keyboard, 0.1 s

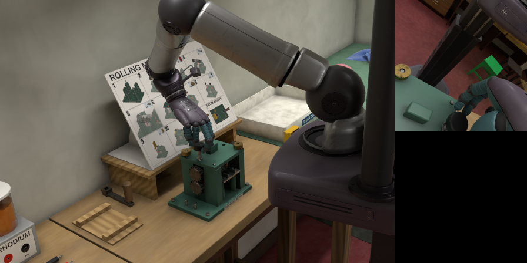R -36 612 1235, 0 100 0, 69 -1 -72, 39, tips 15 20 124, 23 74 125, 7 74 125, -10 40 66, -21 39 59. Camera 798, -3 42 91, 100 6 0

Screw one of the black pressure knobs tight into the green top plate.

> x5 thumb 0 5 -1 index 0 -5 0 middle 0 -4 0
